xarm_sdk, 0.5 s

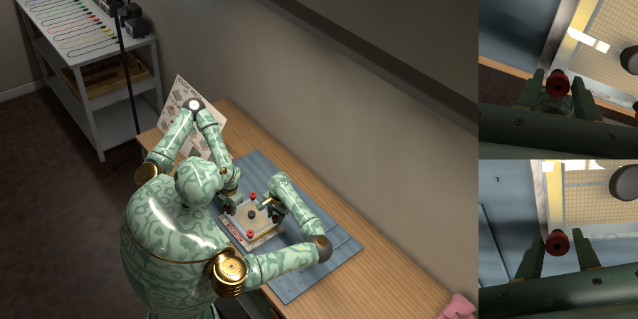R 448 -36 954, 0 0 -100, -18 98 0, 39. L 322 109 954, 0 0 -100, 17 -98 0, 39. Base. Camera -317 -775 2354, 43 55 -71, 80 -59 2
right.set_servo_cartesian([447.9, -35.9, 954.3, -180.0, 0.0, -169.8])
right.set_gripper_position(301)
left.set_servo_cartesian([322.2, 108.5, 953.8, 179.9, 0.0, 10.0])
left.set_gripper_position(299)
base.move(0.0, 0.0, 0.0)

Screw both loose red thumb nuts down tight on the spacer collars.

right.set_servo_cartesian([448.1, -36.0, 954.4, -180.2, 0.4, -187.1])
right.set_gripper_position(139)
left.set_servo_cartesian([322.1, 108.9, 953.7, 180.0, 0.1, -7.1])
left.set_gripper_position(137)
base.move(0.0, 0.1, 0.0)
